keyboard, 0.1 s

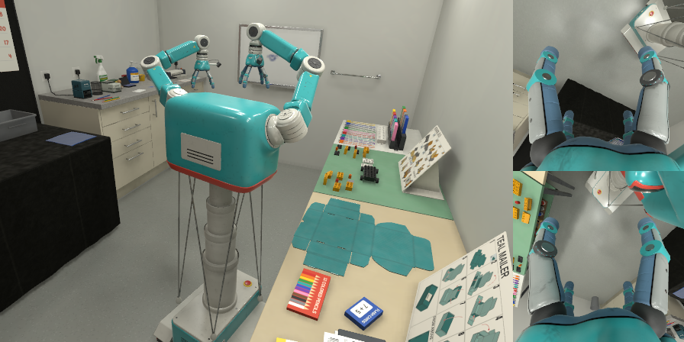R 1 243 1479, 0 100 0, -84 0 54, 126, tips 0 -73 123, 72 0 123, 0 72 123, -72 0 123. L -275 313 1785, 0 100 0, 84 0 -54, 126, tips 0 73 123, 73 0 123, 0 -73 123, -73 0 123. Base. Camera 1511, 2 41 91, 100 -5 0

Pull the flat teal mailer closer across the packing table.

B -1 1 -1.6
